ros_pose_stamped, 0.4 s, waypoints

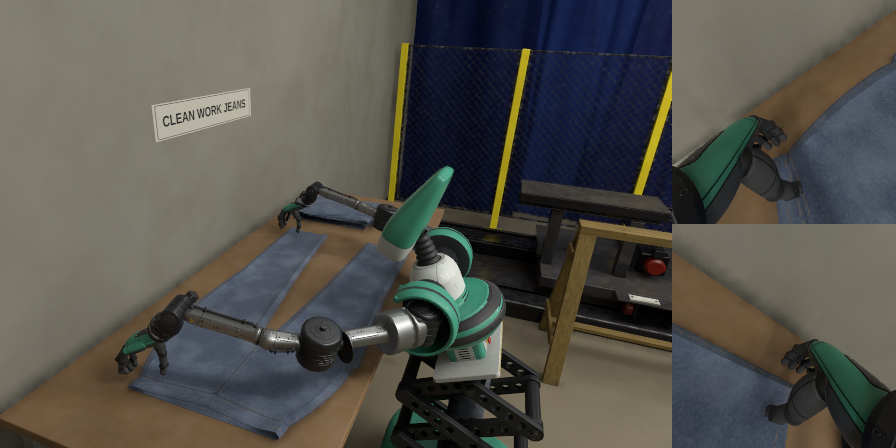R 806 -418 829, 3 0 -100, 99 -10 3, 65, tips 15 7 125, 21 87 126, 4 88 125, -12 88 122, -28 90 109. L 741 532 835, 2 0 -100, -99 -14 -2, 66, tips 15 -6 125, 21 -87 126, 4 -87 125, -12 -88 122, -27 -90 109. Base. Camera 14 1230 1620, 31 -87 -39, -94 -35 4
right_pose: {position: {x: 0.8060, y: -0.4182, z: 0.8294}, orientation: {x: 0.743, y: 0.669, z: 0.011, w: 0.011}}
right_gripper: {position: 0.0654}
right_thumb: {thumb_x: 0.0151, thumb_y: 0.0068, thumb_z: 0.1245}
right_index: {index_x: 0.0210, index_y: 0.0869, index_z: 0.1257}
right_middle: {middle_x: 0.0041, middle_y: 0.0875, middle_z: 0.1253}
right_ring: {ring_x: -0.0124, ring_y: 0.0880, ring_z: 0.1217}
right_little: {little_x: -0.0277, little_y: 0.0897, little_z: 0.1091}
left_pose: {position: {x: 0.7411, y: 0.5322, z: 0.8346}, orientation: {x: -0.756, y: 0.655, z: -0.006, w: 0.007}}
left_gripper: {position: 0.0657}
left_thumb: {thumb_x: 0.0150, thumb_y: -0.0063, thumb_z: 0.1245}
left_index: {index_x: 0.0210, index_y: -0.0869, index_z: 0.1257}
left_middle: {middle_x: 0.0041, middle_y: -0.0870, middle_z: 0.1253}
left_ring: {ring_x: -0.0124, ring_y: -0.0878, ring_z: 0.1216}
left_little: {little_x: -0.0274, little_y: -0.0900, little_z: 0.1089}
base: {forward: 0.0000, left: 0.0000, turn_left: 0.000}

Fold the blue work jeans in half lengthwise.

right_pose: {position: {x: 0.8063, y: -0.4184, z: 0.8166}, orientation: {x: 0.740, y: 0.673, z: 0.011, w: 0.011}}
right_gripper: {position: 0.0655}
right_thumb: {thumb_x: 0.0153, thumb_y: 0.0065, thumb_z: 0.1245}
right_index: {index_x: 0.0210, index_y: 0.0871, index_z: 0.1257}
right_middle: {middle_x: 0.0040, middle_y: 0.0885, middle_z: 0.1253}
right_ring: {ring_x: -0.0124, ring_y: 0.0883, ring_z: 0.1217}
right_little: {little_x: -0.0275, little_y: 0.0904, little_z: 0.1090}
left_pose: {position: {x: 0.7416, y: 0.5326, z: 0.8224}, orientation: {x: -0.756, y: 0.654, z: -0.007, w: 0.007}}
left_gripper: {position: 0.0658}
left_thumb: {thumb_x: 0.0154, thumb_y: -0.0067, thumb_z: 0.1245}
left_index: {index_x: 0.0209, index_y: -0.0871, index_z: 0.1257}
left_middle: {middle_x: 0.0041, middle_y: -0.0872, middle_z: 0.1253}
left_ring: {ring_x: -0.0124, ring_y: -0.0874, ring_z: 0.1216}
left_little: {little_x: -0.0273, little_y: -0.0900, little_z: 0.1092}
